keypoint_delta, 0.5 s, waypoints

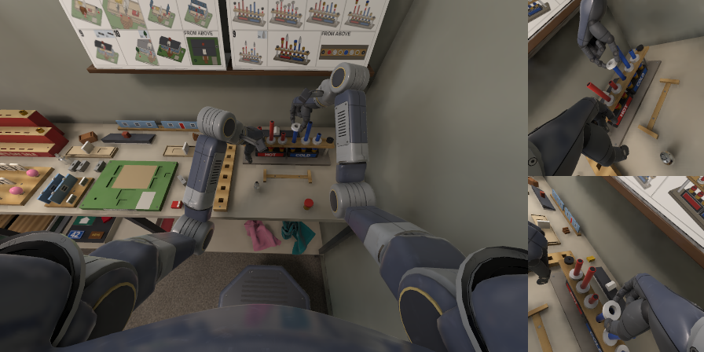R 120 431 514, -10 99 -6, -47 1 88, 19, tips 15 22 125, 15 68 125, 7 45 63, -10 43 56, -22 42 51. L -31 476 410, 0 100 0, -55 0 -83, 28, tips 15 -17 125, 15 -76 126, 6 -43 74, -10 -40 66, -22 -40 59. Base. Camera 609, 0 83 56, 100 0 0

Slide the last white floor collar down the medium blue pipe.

R500509500494499514508499487t502513497i502488497m500500500r500499500l500500500 L500500500503500504498500496t500500500i500500500m500500499r500500500l500500500 B500500500
